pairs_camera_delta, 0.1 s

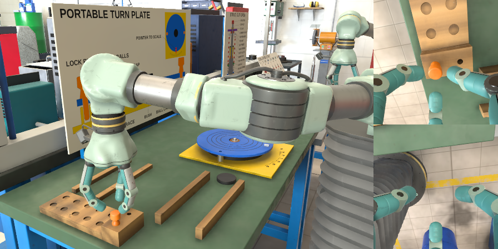R 597 -146 1270, 0 95 31, 92 -12 37, 54, tips 0 -35 147, 30 17 147, -30 17 147. L -140 150 632, -1 95 31, 18 -30 94, 33, tips 0 24 146, 21 -12 147, -21 -12 146. Base. Camera 424, 1 -95 -31

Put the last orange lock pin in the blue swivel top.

R: position x=+0 y=+0 z=+0 rotation rx=-0.1 ry=+0.0 rz=+0.1 grip=+1 thumb thumb_x=+0 thumb_y=+0 thumb_z=+0 index index_x=+0 index_y=-1 index_z=+0 middle middle_x=+0 middle_y=+0 middle_z=+0 | L: position x=-1 y=+19 z=+6 rotation rx=+0.0 ry=+0.0 rz=+0.1 grip=+1 thumb thumb_x=+0 thumb_y=+0 thumb_z=+0 index index_x=+1 index_y=+0 index_z=+0 middle middle_x=+0 middle_y=+0 middle_z=+0 | base forward=+0 left=+0 turn_left=+0.0
